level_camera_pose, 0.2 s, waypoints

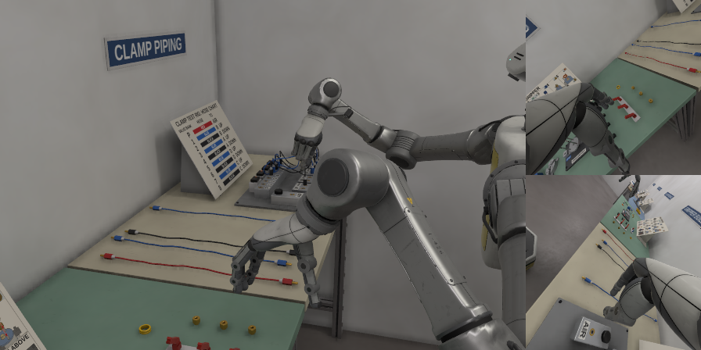R 125 447 1433, -17 97 15, -45 6 -89, 12, tips 15 30 134, 16 71 135, 7 47 80, -11 44 71. L 24 417 678, 0 100 0, 89 0 -45, 104, tips 9 10 133, 25 -112 135, 7 -113 135, -11 -113 131. Base. Camera 1469, 0 32 95, 100 1 0
R531612608483597515455506411012t500500500i500500500m500500500r500500500 L506604420500600500589500455104t500500500i500500500m500500500r500500500 B500500500

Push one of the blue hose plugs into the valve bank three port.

R527617600496600508462505407012t499500500i500500501
